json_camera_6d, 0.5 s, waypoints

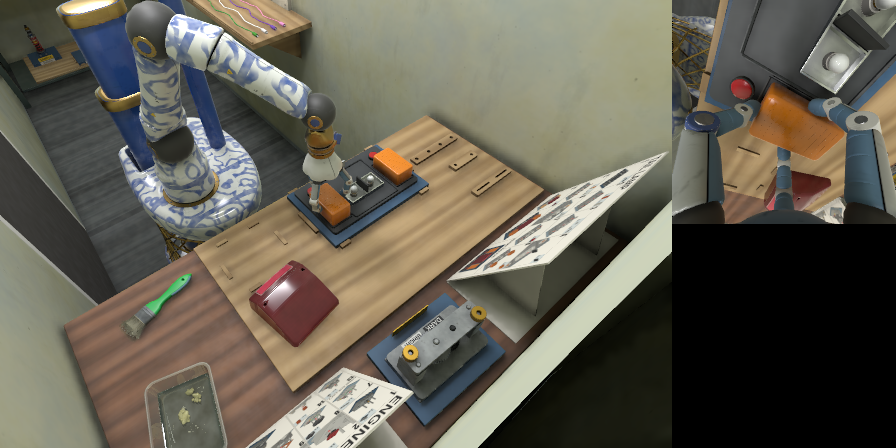R -27 -71 991, 4 62 78, 62 60 -50, 62, tips 0 -38 146, 34 20 146, -34 20 146. Base. Camera 1574, -2 -62 -79
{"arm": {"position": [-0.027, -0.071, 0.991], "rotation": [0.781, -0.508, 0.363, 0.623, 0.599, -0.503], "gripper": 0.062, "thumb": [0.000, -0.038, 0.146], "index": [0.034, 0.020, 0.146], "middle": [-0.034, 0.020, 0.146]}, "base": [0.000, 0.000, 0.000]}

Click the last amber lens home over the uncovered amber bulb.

{"arm": {"position": [-0.027, -0.069, 0.994], "rotation": [0.783, -0.502, 0.368, 0.621, 0.606, -0.496], "gripper": 0.048, "thumb": [0.000, -0.029, 0.144], "index": [0.021, 0.013, 0.143], "middle": [-0.021, 0.013, 0.143]}, "base": [0.000, 0.000, 0.000]}
